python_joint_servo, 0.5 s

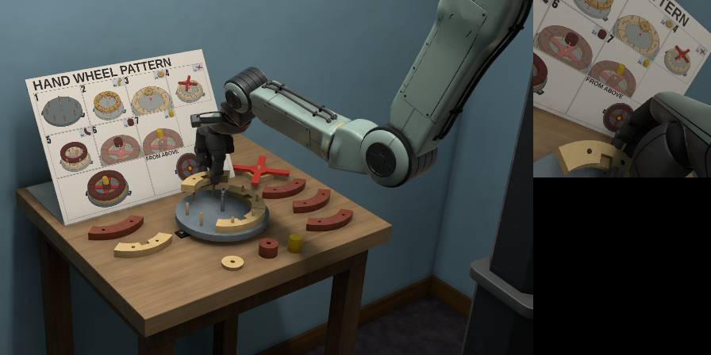R joints -16 13 83 -16 -63 28, 660 135 80, 1 0 -100, 99 -15 1, 21, tips 21 36 148, 31 75 150, 8 76 150, -14 52 67. Torso joints 839. Base. Camera -702 858 854, 75 -48 -45, -51 -86 6
arm.servo_j([-0.285, 0.233, 1.454, -0.287, -1.097, 0.486])
arm.gripper.move(0.021)
arm.move_thumb(0.021, 0.036, 0.148)
arm.move_index(0.031, 0.075, 0.150)
arm.move_middle(0.008, 0.076, 0.150)
arm.move_ring(-0.014, 0.052, 0.067)
torso.move(0.839)
base.move(0.000, 0.000, 0.000)

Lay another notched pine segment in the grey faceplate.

arm.servo_j([-0.288, 0.229, 1.445, -0.298, -1.081, 0.499])
arm.gripper.move(0.006)
arm.move_thumb(0.024, 0.066, 0.137)
arm.move_index(0.029, 0.059, 0.145)
arm.move_middle(0.007, 0.061, 0.144)
